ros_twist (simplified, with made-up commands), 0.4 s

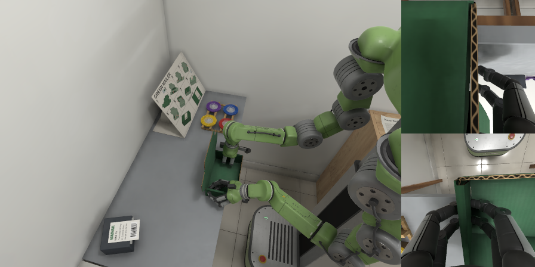R 443 -144 16, 3 -11 -99, 1 99 -11, 2, tips 19 -9 145, 18 10 144, -18 10 145, -18 -8 145. L 478 66 38, 84 -3 -54, 3 100 -1, 28, tips 19 22 144, 18 -22 145, -18 -11 145, -18 14 144. Base. Camera 401 540 1016, 17 -62 -77, -97 -25 -1

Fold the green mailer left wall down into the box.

right_twist: {linear: {x: 0.007, y: 0.002, z: 0.012}, angular: {x: 0.00, y: -0.01, z: 0.01}}
right_gripper: {position: 0.000}
right_thumb: {thumb_x: 0.000, thumb_y: 0.000, thumb_z: 0.000}
right_index: {index_x: 0.000, index_y: 0.000, index_z: 0.000}
right_middle: {middle_x: 0.000, middle_y: 0.000, middle_z: 0.000}
right_ring: {ring_x: 0.000, ring_y: 0.000, ring_z: 0.000}
left_twist: {linear: {x: 0.005, y: -0.004, z: 0.005}, angular: {x: -0.01, y: -0.01, z: 0.00}}
left_gripper: {position: 0.027}
left_thumb: {thumb_x: 0.000, thumb_y: 0.000, thumb_z: 0.000}
left_index: {index_x: 0.000, index_y: 0.000, index_z: 0.000}
left_middle: {middle_x: 0.000, middle_y: 0.000, middle_z: 0.000}
left_ring: {ring_x: 0.000, ring_y: 0.000, ring_z: 0.000}
cmd_vel: {linear: {x: 0.000, y: 0.000}, angular: {z: 0.000}}
